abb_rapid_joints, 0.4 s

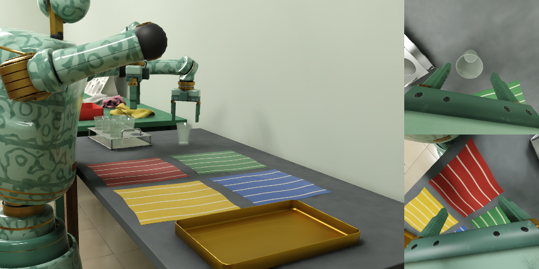R joints 121 2 -83 108 -107 111 -109, 343 61 218, 0 0 -100, 0 100 0, 110. L joints 102 69 -87 94 127 -113 -42, 514 427 111, -1 0 -100, 97 -25 -1, 88. Torso joints 217. Base. Camera 466 -1333 400, 7 98 -20, 100 -6 3
T_ROB_R: MoveAbsJ [121.2,1.6,-83.3,107.8,-107.4,111.3,-108.8], vmax, fine, tool0;
T_ROB_R: g_MoveTo 110.0;
T_ROB_L: MoveAbsJ [101.9,69.0,-86.5,94.5,126.6,-113.0,-42.1], vmax, fine, tool0;
T_ROB_L: g_MoveTo 87.7;
Set_torso [216.7];
Set_base [0.0,0.0,0.0];

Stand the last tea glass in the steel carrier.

T_ROB_L: MoveAbsJ [97.8,69.4,-86.5,95.4,122.2,-107.8,-44.2], vmax, fine, tool0;
